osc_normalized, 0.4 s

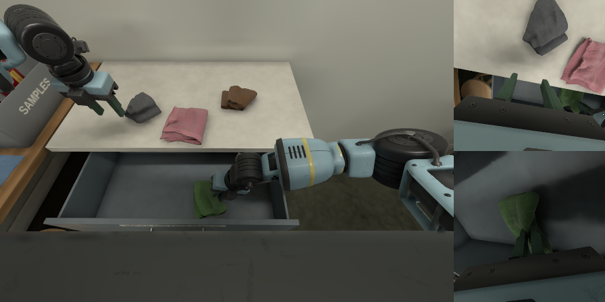R 390 31 664, 0 43 -90, -1 -90 -43, 9. L 552 331 901, 14 6 -99, -5 -100 -6, 49. Base. Head 0 58. Camera 198 0 1252, 53 0 -85, 0 -100 0

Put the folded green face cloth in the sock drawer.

[-0.001, -0.110, -0.104, 0.108, 0.000, -0.006, 0.90, 0.000, 0.000, 0.000, 0.000, 0.000, 0.000, 0.11, 0.000, 0.000, 0.000, 0.000, 0.000]
